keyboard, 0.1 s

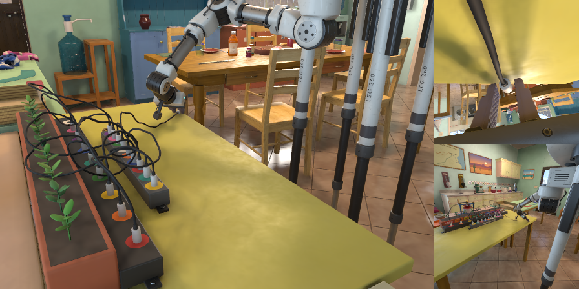R -150 417 1359, 20 64 74, -97 0 26, 23. Base. Camera 434, 0 38 92, 100 -1 0

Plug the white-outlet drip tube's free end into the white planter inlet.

> x23
